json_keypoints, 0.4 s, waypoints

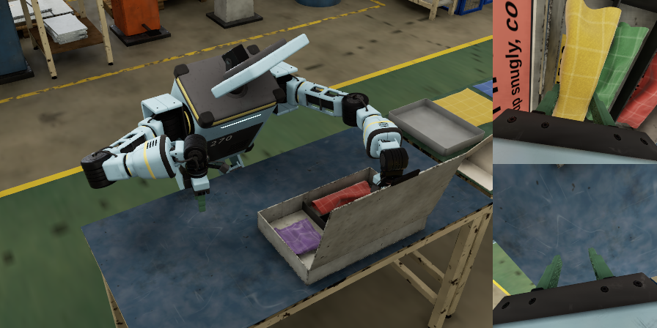R 402 -294 176, 0 0 -100, 97 -25 0, 51. L 696 251 98, 5 1 -100, -100 3 -5, 54. Base. Camera 1538 -817 1272, -68 42 -61, 53 85 -1
{"right": {"points": [401.8, -294.2, 295.6, 367.7, -285.2, 175.6, 436.4, -303.2, 175.7]}, "left": {"points": [689.4, 249.6, 218.0, 658.7, 252.1, 96.3, 732.5, 249.5, 100.1]}, "base": [0.0, 0.0, 0.000]}

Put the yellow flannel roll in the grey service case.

{"right": {"points": [401.5, -294.3, 295.7, 367.6, -285.3, 175.6, 436.2, -303.2, 175.8]}, "left": {"points": [687.3, 249.7, 206.6, 661.6, 252.0, 85.1, 725.5, 249.8, 88.4]}, "base": [-0.1, -0.2, 0.000]}
